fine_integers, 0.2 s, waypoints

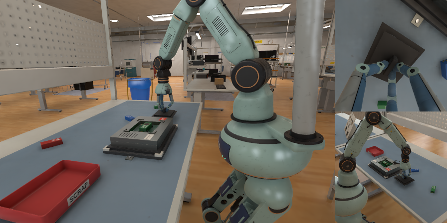R 325 -262 916, 0 1 -100, 98 -21 0, 5, tips 0 -15 145, 3 6 145, -7 7 142. Base. Camera 271 679 1169, 3 -96 -27, -100 -3 -2
32501,-26227,91650,-24344,-19755,-52,484,0,-1492,14515,302,620,14536,-665,671,14235,0,0,0

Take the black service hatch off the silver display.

32476,-26277,89166,-24397,-19790,-7,3365,-100,1616,12316,-2666,-2009,11082,2170,-1207,11497,-14,-5,0
